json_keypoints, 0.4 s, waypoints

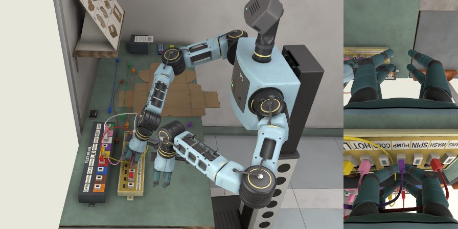R 544 41 61, 41 2 -91, 7 100 5, 4, tips 19 -8 129, 19 12 131, -19 5 129, -19 -4 128. L 435 261 183, 15 -1 -99, 10 100 0, 28, tips 18 22 131, 19 -22 131, -19 -22 131, -19 22 131. Base. Camera 523 1091 1173, -11 -76 -64, -99 11 4
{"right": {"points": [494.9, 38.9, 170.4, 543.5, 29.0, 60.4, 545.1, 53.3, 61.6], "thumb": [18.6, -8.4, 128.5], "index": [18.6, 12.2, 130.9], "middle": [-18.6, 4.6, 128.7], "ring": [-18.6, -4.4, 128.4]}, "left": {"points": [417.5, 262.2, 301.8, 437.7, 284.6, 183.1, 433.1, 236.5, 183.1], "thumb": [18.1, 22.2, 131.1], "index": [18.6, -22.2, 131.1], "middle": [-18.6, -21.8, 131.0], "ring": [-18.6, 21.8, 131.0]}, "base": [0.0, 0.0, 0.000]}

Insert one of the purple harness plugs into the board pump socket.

{"right": {"points": [492.3, 39.0, 175.6, 541.0, 24.6, 65.7, 543.2, 57.0, 67.3], "thumb": [18.6, -17.9, 130.9], "index": [18.6, 18.2, 130.9], "middle": [-18.6, 17.9, 130.8], "ring": [-18.6, -17.7, 130.5]}, "left": {"points": [417.7, 262.3, 301.6, 437.9, 284.5, 183.0, 433.3, 236.8, 183.0], "thumb": [18.0, 21.7, 131.0], "index": [18.6, -22.3, 131.1], "middle": [-18.6, -21.3, 130.9], "ring": [-18.6, 21.4, 130.4]}, "base": [0.0, 0.0, -0.001]}
